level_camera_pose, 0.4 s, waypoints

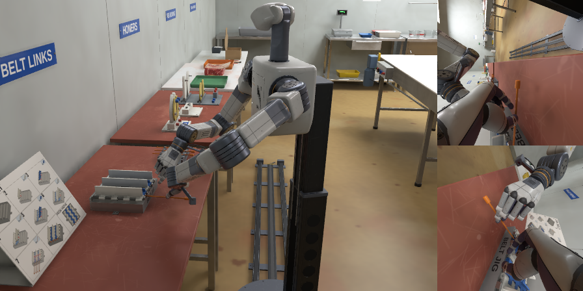R -239 770 1611, -53 85 7, -15 -1 -99, 8, tips 15 30 124, 16 63 125, 6 43 74, -10 41 65, -22 40 58. L -191 797 1523, -56 73 39, -56 1 -83, 5, tips 15 -32 124, 15 -61 125, 6 -43 74, -10 -40 66, -21 -39 59. Base. Camera 848, 0 36 93, 100 0 0
R440693653447585507485499401008t500500500i500500500m500500500r500500500l500500500 L452699631444573539444501417005t500500500i500500500m500500500r500500500l500500500 B500500500

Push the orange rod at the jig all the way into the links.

R441693679447584508486500401008r500499501 L437699632444573539444500417005t500499500l500500501
